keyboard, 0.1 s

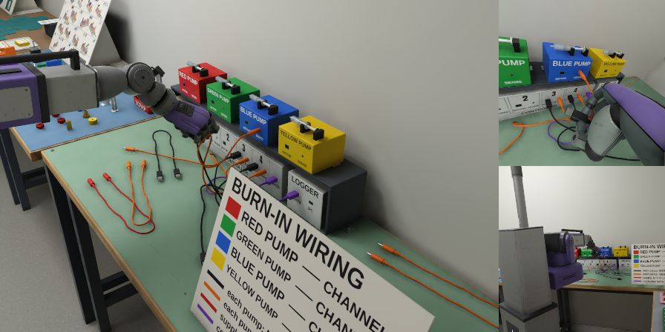R -126 570 1094, 7 94 35, 99 -1 -17, 0, tips 17 35 104, 19 59 104, 7 33 70, -8 28 63, -17 31 56. Base. Camera 1530, 0 51 86, 100 1 0

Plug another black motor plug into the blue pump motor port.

> d3 r4 w2 i1 e4
